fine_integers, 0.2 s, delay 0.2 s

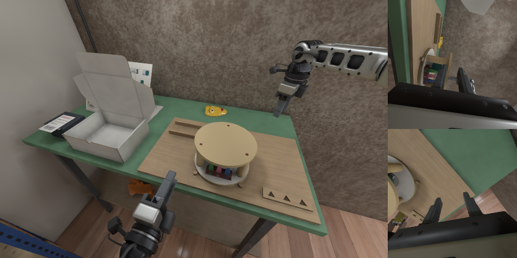R 528 -451 169, 0 0 -100, 51 -86 0, 52. L 346 -6 124, 87 -50 1, -1 0 100, 26. Base. Camera 123 -18 483, 75 -16 -64, -21 -98 0
52763,-45061,16878,-30295,-8284,-27,5158,34637,-621,12441,14058,8121,8198,2587,0,0,0

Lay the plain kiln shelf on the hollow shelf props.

done
